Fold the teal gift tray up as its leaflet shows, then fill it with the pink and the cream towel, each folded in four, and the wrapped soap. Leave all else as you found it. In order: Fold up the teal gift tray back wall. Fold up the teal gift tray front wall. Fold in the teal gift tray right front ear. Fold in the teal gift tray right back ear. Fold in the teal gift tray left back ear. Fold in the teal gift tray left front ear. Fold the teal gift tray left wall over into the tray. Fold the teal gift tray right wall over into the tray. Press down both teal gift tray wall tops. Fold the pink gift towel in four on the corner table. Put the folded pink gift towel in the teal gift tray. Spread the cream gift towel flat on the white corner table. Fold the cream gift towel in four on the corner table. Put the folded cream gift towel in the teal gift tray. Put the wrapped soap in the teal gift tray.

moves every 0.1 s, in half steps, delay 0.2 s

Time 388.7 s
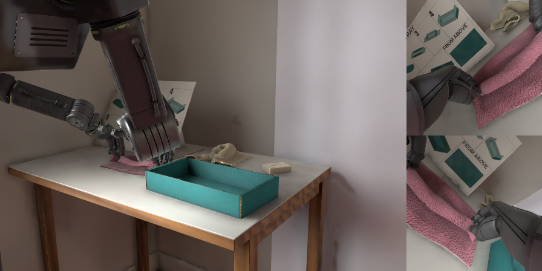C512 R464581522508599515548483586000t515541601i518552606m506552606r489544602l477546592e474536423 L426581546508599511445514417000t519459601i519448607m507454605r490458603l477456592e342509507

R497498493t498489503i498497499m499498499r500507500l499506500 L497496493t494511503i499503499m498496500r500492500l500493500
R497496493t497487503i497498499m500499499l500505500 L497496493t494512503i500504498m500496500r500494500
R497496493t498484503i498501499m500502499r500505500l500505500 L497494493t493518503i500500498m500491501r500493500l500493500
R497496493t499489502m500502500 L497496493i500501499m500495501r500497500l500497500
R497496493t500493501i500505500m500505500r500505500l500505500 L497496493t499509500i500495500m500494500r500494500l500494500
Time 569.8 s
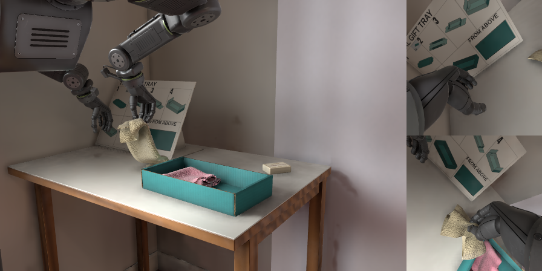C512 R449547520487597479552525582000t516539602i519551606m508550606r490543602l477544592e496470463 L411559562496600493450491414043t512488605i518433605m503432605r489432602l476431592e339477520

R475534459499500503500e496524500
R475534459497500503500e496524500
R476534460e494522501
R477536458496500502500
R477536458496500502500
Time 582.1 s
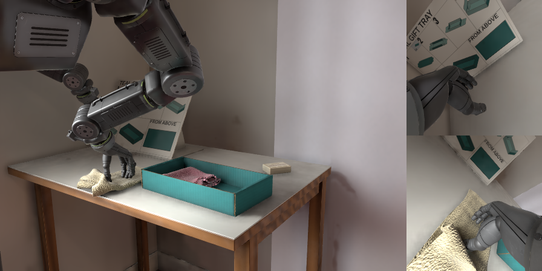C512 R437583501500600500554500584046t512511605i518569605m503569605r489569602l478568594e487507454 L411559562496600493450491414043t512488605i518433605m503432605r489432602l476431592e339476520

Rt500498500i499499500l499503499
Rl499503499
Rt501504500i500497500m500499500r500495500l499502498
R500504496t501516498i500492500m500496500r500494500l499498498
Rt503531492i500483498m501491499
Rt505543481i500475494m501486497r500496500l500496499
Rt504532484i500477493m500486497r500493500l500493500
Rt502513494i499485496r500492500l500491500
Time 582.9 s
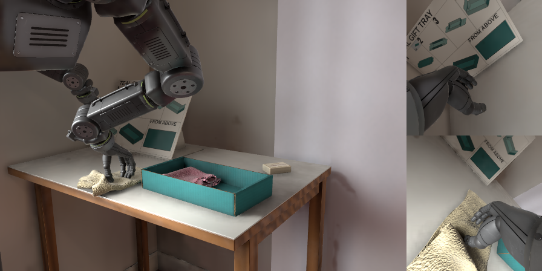C512 R436583501500600500554500584026t513525603i517562605m503565605r489564602l477566592e487507454 L410559562496600493450491414043t512488605i518433605m503432605r489432602l476431592e339476520

Rt501509496i499487496m500493499l500494500
Rt499498502i499494499m500498501r500499500l500499500
Rt499485505i500502500m500502501r500503500l500504500
Rt498480505i500504501m500504501r500504500l500505500
Rt498481504i500505501r500504500l500504500
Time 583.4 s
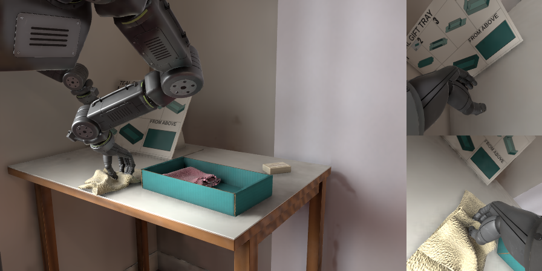C512 R436583501500600500554500584006t514538599i517556604m503557604r489557602l477557592e487508454 L410559562496600493450491414043t512488605i518433605m503432605r489432602l476431592e339476520

Rt499485502i500505501m500504501r500502500
Rt500489501i500505501m500504501
hold
Rt500505500i500499500m500501501r500496500l500495500
Rt501520496i500493498m500497499r500494500l500494500
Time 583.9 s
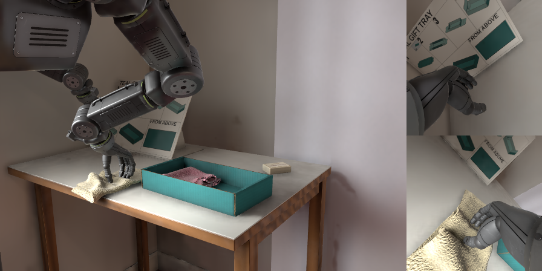C512 R436583501500600500554500584031t512516605i517559605m503560605r489561602l477563592e487507454 L410559562496600493450491414043t512488605i518433605m503432605r489432602l476431592e339476520

Rt503534489i500485496m500493498
Rt505537483i500481494m500490497
Rt503520491i500488497m500493499r500498500l500498500
Rt501511496i499491498m500496500r500497500l500497500
Rt501507498i499493499r500496500l500496500
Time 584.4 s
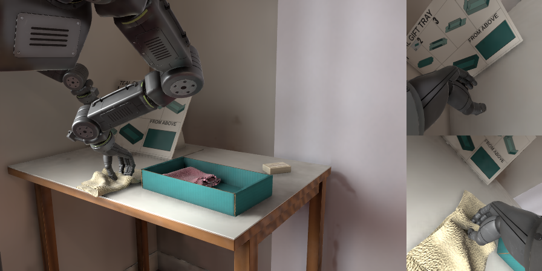C512 R436584501500600500554500584008t513534601i518553604m503556603r489555602l477557592e487508454 L411559562496600493450491414043t512488605i518433605m503432605r489432602l476431592e339476520

Rt501505499m500497500
Rt500504499i500494499r500497500l500498500
Rt501507498i500493498r500497500l500498500
Rt502515494i500488497m501494499
Rt503522490i499485495m501493498
Rt505533478i499477490m501489495
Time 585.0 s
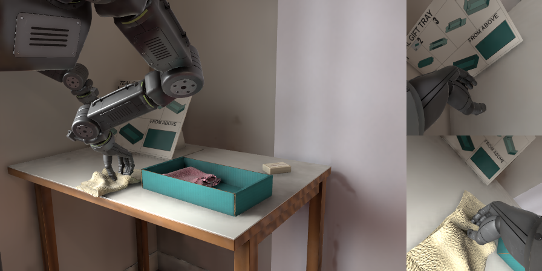C512 R437583501500600500554500584007t514533602i518553605m504553605r489551603l477551592e487507454 L411559562496600493450491414043t512488605i518433605m503432605r489432602l476431592e339476520

Rt505534477i499476489m500488495r500497499l500499500
Rt506534476i500475489m500488495l500498500
Rt507534475i500474488m500487495
Rt507535475r501497500l500498500
Rr501496500
Ri499473487m501487494
Rl500499500
Rt506536474r500497499
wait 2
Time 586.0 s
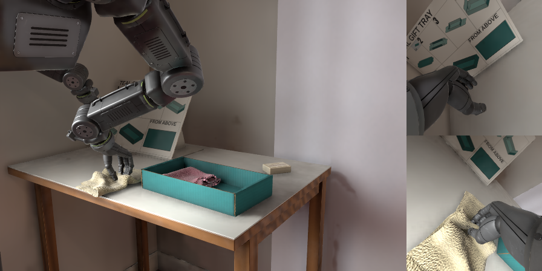C512 R436583501500600500554500584005t513535602i517553605m502552605r489548603l477548592e487507454 L410559562496600493450491414043t512488605i518433605m503432605r489432602l476431592e339476520

R501502497i500472487
R501500497m502486494
R501496497l500499500e497490508
R500492496r500497499e498480514
R500486496e498470521
R501478497e499466522
R501472497e499456527
R501466497i500472486r501497499e499452527
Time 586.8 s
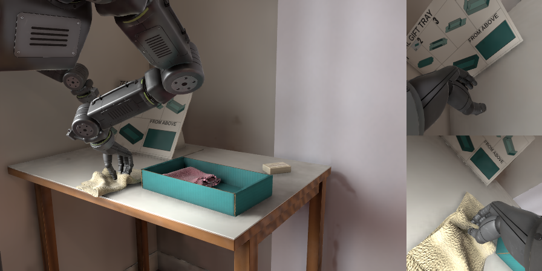C512 R436582501500600500554500584004t513535602i517553605m504551605r489548603l477547592e487505455 L411559562496600493450491414043t512488605i518433605m503432605r489432602l476431592e339476520

R501462497e497450528
R501456497e499446527
R501450497e502446523
R501446497498498501500e505442522
R502438499496498502500e510440517
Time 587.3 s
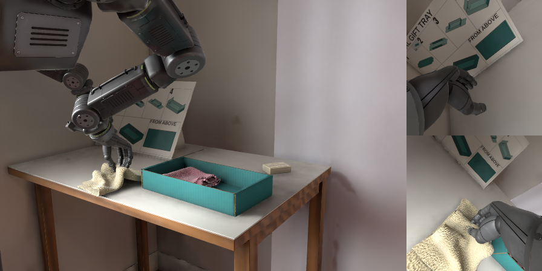C512 R436576501500600500554500584004t513535602i517553605m504551605r489547603l477547592e488496460 L410559562496600493450491414043t512488605i518433605m503432605r489432602l476431592e339476520

R504434498495496502500e515440513
R506428499495496502500e519440509
R508426499495496502500e524440505
R510426498495496502500e529442500
R512430497495494502500t506537473e525446498
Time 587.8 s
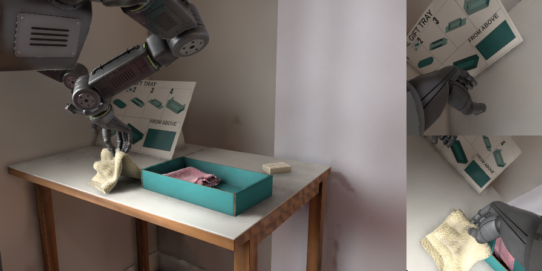C512 R437564501499600498552502585004t514535602i517553605m504551605r490547603l477547592e490484464 L410559562496600493450491414043t512488605i518433605m503432605r489432602l476431592e339476520

R514434496495492502500e525434498
R518438496495488502500e523426497
R525442491493482503500e533426490
R535442489493478503500e547430477
R547446482493476503500
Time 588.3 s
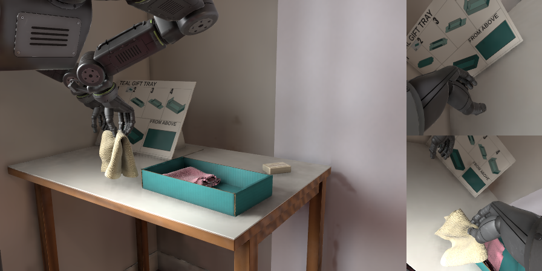C512 R439550500497600494548506587004t514535602i517553605m504551605r490546603l477547592e495472464 L411559562496600493450491414043t512488605i518433605m503432605r489432602l476431592e339476520

R556448478495476502500m500486494
R563454474495474502500
R565460473495474502500l500499500
R562470472495474502500i499471487
R562480472495474502500e565482434
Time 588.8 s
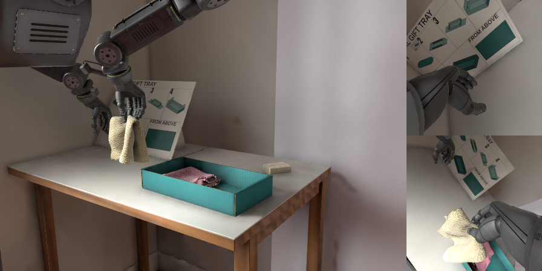C512 R448540497497599490533511594004t514535602i517553605m502550605r490546602l477547592e506459457 L411559562496600492450491414043t512488605i518433605m503432605r489432602l476431592e339476520

R561488471496474500500t505538472i499471486r500498500e558486437
R561492469496474500500t505539472m502487494l500499500
R561492469497474499500r500498500
R561494469498472501500t505539471i498471485l500499500
R562496466498472501500i498470485m503487493l500499500
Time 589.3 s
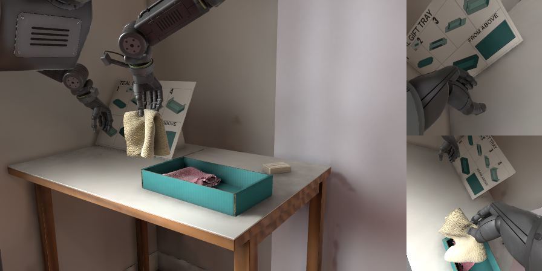C512 R459536493498599486517514597003t516534603i518552606m502549605r490545602l477546592e519455444 L410559562496600493450491414043t512488605i518433605m503432605r489432602l476431592e339476520

R563494465498472501500t504539471
R565496465497474499500r500499500
R565496465497474499500e540500419
R565496465498474501500e537512416
R565496465498474501500e535520412
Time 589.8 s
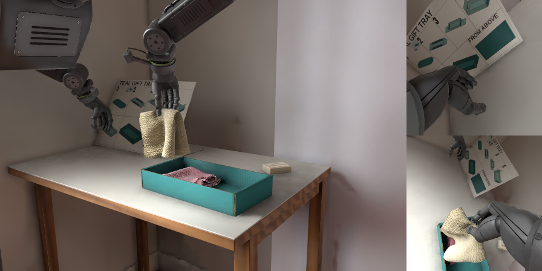C512 R473535486501599485497515599003t517535603i518552606m502548605r490543603l477544592e528452430 L411559562496600493450491414043t512488605i518433605m503432605r489432602l476431592e339476520

R565496465498474501500t503539471e531520412
R565498465499474498500e527520414
R564498463499472498500e519522419
R563498464499472498500e518524418
R563500464497472499500e512526424
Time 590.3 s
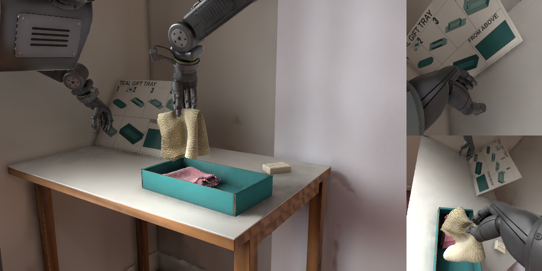C512 R486534479503599484479517596002t518536603i518553606m502548605r490543602l477544592e535455412 L411559562496600493450491414043t512488605i518433605m503432605r489432602l476431592e339476520

R563500464497474499500e509516431
R564500463498474501500
R563498464500476500500
R563498464500476500500e500522436
R563500464499478498500e499522439
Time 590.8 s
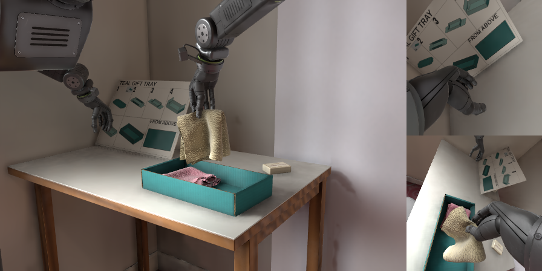C512 R499534472507598484462517591001t519536603i518553606m502547604r490543602l477544592e537459397 L411559562496600493450491414043t512488605i518433605m503432605r489432602l476431592e339476520

R564502463499478498500e497520449
R564502461500478500500e495512454
R564502461500476500500
R562502462500476500500
R563502464499478498500
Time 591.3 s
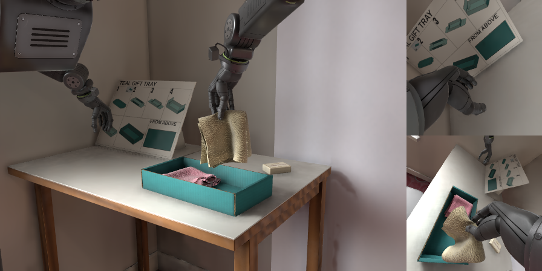C512 R510534466509598485450517585001t519536603i518553606m503547604r490543602l477544592e537462385 L411559562496600493450491414043t512488605i518433605m503432605r489432602l476431592e339476520

R561502464499478498500r500499500
R560502462499478498500
R558502463500478500500l500499500
R556504464500478500500
R552508464500480500500i498469484
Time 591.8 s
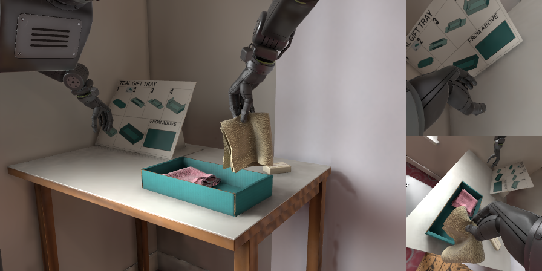C512 R524535458511598487436517575000t520537603i518553606m503546604r490542603l477544592e536464378 L411559562496600493450491414043t512488605i518433605m503432605r489432602l476431592e339477520

R550512465499484498500
R546518465499488498500
R538524468
R531530471500494500500
R520530480
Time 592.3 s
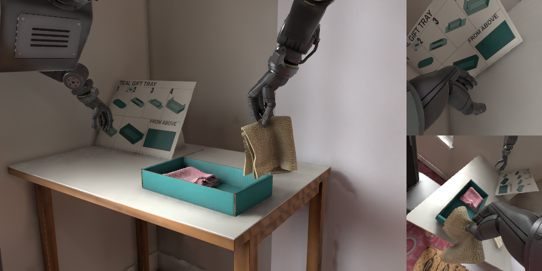C512 R534537452513599489427517566000t521537602i518553606m503546604r490542602l477543592e535466374 L411559562496600493450491414043t512488605i518433605m503432605r489432602l476431592e339477520

R511530486
R504526494499498498500e506498513
R500526496
R499522498
R497518499
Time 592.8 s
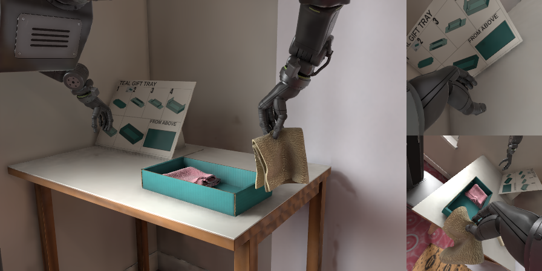C512 R540543448513599489425517564000t521537602i518553606m503546604r490542602l477543592e535467374 L411559562496600493450491414043t512488605i518433605m503432605r489432602l476431592e339477520

R497512499
R497508499
hold
hold
hold
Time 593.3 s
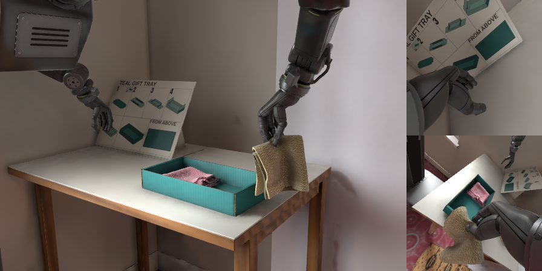C512 R540547447513598489425518563000t521537602i518553606m503546604r490542602l477543592e535467376 L411559562496600493450491414043t512488605i518433605m503432605r489432602l476431592e339476520

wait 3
R498498501
hold
hold
R497498499
hold
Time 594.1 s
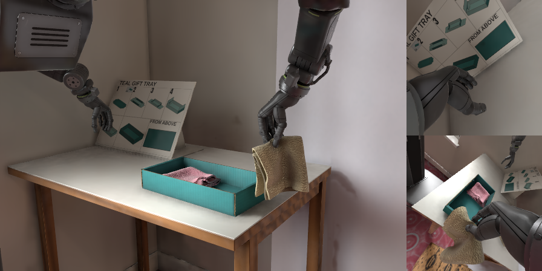C512 R540547448514598489425518563000t521537602i518553606m503546604r490542602l477543592e535467376 L411559562496600493450491414043t512488605i518433605m503432605r489432602l476431592e339476520

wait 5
R497502499
R496504500
R495508502
R493510503499500498500
R490514507
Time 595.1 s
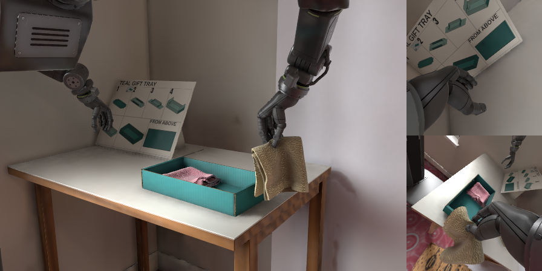C512 R539548448514598489425518563000t521537602i518553606m503546604r490542602l477543592e535467376 L411559562496600493450491414043t512488605i518433605m503432605r489432602l476431592e339476520

R486518508498500496500
R483522512497500497500
R480524513496500495500
R477522517495500493500
R473520518494500492500
